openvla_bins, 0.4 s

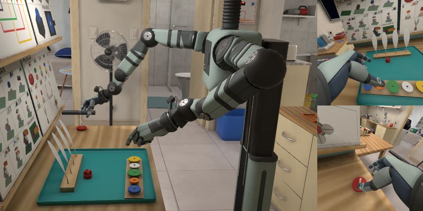R -367 40 1613, -48 86 -16, -65 -22 72, 37, tips 12 5 105, 13 73 106, 5 37 62, -8 34 55. L -63 117 1053, -39 62 68, 85 -5 53, 45, tips 13 1 106, 13 -77 106, 5 -36 62, -8 -34 55. Base. Camera 1364, 4 -96 -27

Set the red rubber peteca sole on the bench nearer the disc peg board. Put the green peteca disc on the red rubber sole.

132 134 134 129 129 126 143 128 128 128 128 128 128 128 128 128 128 128 128 118 157 174 106 154 116 122 128 122 128 128 134 129 128 128 128 128 128 128 128 128 128
